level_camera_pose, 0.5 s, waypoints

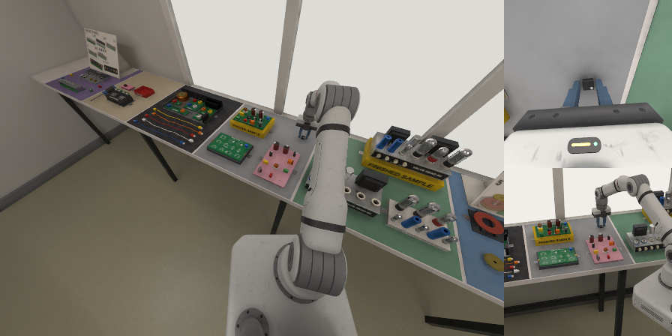R 295 660 727, 0 100 0, 93 0 -37, 29. Base. Head 0 53. Camera 682, 0 80 60, 100 0 0
R574665432500600500593500463029 B500500500 E500500

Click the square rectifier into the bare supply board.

R574664432501600500593499463000 E502500
